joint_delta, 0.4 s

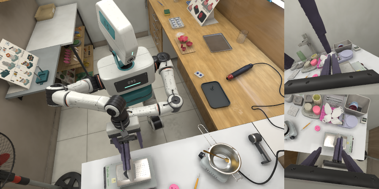R joints 136 22 -111 81 -62 89 61, 515 -116 278, 26 -4 -96, -14 -99 0, 86. L joints 81 -8 -86 92 4 -89 -108, 571 -166 203, 96 -19 -22, -23 -95 -20, 6. Torso joints 202. Base. Camera 781 -63 990, -59 10 -80, 32 94 -12

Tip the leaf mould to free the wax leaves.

L535438453434524479409494 B500500500
